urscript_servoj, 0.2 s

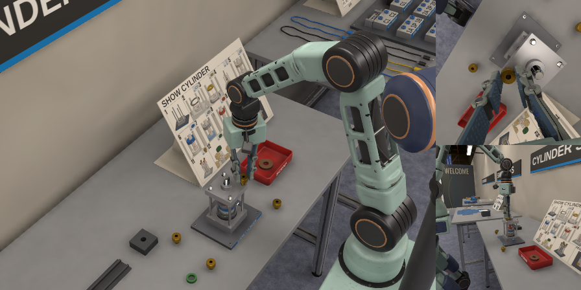R joints 9 16 -6 118 2 47 -156, 424 -99 189, -1 0 -100, 65 76 -1, 23. Torso joints 371. Camera -104 858 1289, 40 -62 -67, -85 -53 -1
servoj([0.1564, 0.2745, -0.1006, 2.0518, 0.0339, 0.8252, -2.7149])
rq_move(212)
set_torso([0.371])

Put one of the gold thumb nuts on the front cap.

servoj([0.1054, 0.2825, -0.1593, 2.0501, 0.0617, 0.8221, -2.3555])
rq_move(230)
